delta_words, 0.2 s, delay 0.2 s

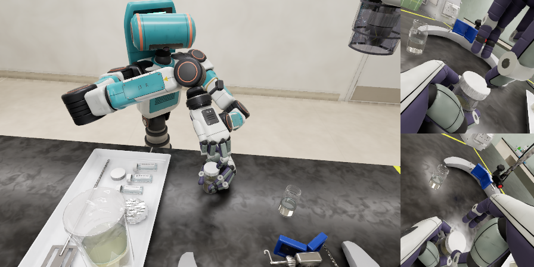R 57 432 501, 0 100 0, 54 0 -84, 51, tips 15 15 122, 24 81 123, 6 80 123, -8 32 78, -18 32 70. L 46 521 480, -59 42 -69, -76 0 65, 18, tips 16 -26 121, 23 -61 122, 4 -57 121, -8 -30 67, -17 -30 60. Camera 557, 3 58 81, 100 -4 0

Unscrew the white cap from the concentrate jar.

R left 1 down 9 near 4 tipaway 0 open 1t500500500i500500500m500499500r500500500l500500500 L right 0 close 16t503466485i498518494m501515492r500501496l500499498
